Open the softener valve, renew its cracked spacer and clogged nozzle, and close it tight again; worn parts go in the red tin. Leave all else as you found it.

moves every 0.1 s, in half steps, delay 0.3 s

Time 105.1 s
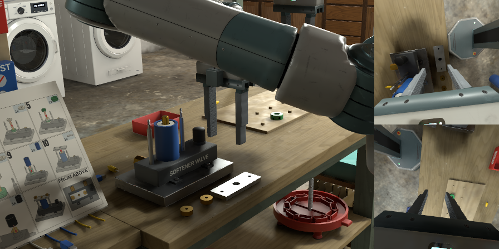C519 R571578603500600500427500568056e653522623 L516602526500600500573500431072e466515460

L372446529
L370470528
L396500521
L433524512
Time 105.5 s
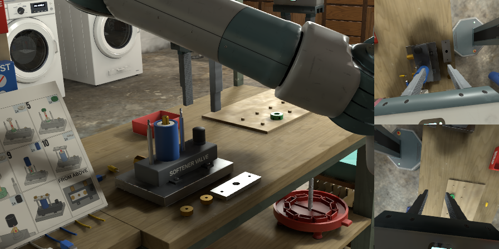C519 R571578603500600500427500568056e653522623 L502585529501600500573499431072e466510452

L467528504
hold
L496508499502500502500
hold
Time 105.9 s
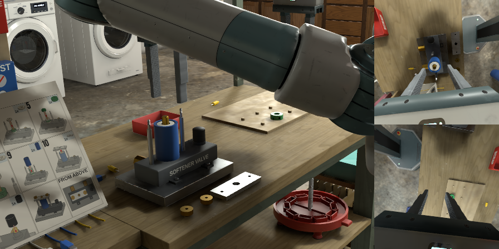C519 R571578603500600500427500568056e653522623 L485583534501600500573499431072e464513451

L500500498
hold
hold
L502514498
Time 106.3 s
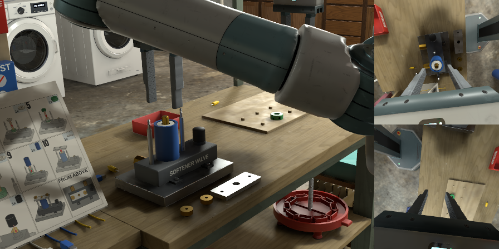C519 R571578603500600500427500568056e653522623 L483585534500600500573500431072e464515451

L502532498
L501556496e492524509
L501570496
L501576496
L502574498
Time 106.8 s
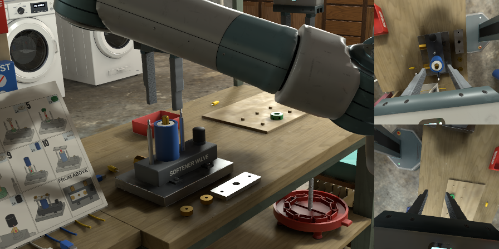C519 R571578603500600500427500568056e653522623 L483587534500600500573500431072e463516451

L500560498
L500544498
L500524498
hold
